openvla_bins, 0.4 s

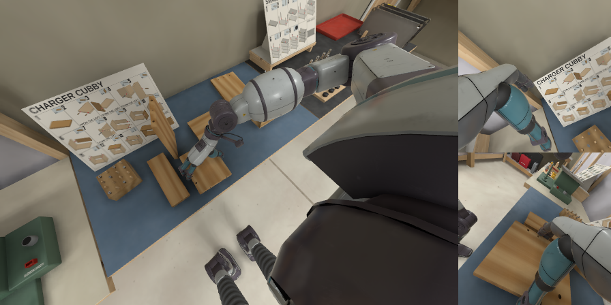R -105 58 655, 0 48 88, -83 49 -27, 119, tips 21 -26 145, 30 139 148, 7 139 149. L -572 -78 357, 0 46 89, 62 69 -36, 119, tips 22 14 152, 30 -130 154, 6 -130 154. Base. Head -39 62. Camera 1415, 0 -46 -89

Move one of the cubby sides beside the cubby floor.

128 134 140 128 128 128 255 129 127 128 128 129 127 128 128 128 128 128 128 128 128 128 255 128 128 128 128 128 128 128 128 128 128 128 128 128 128
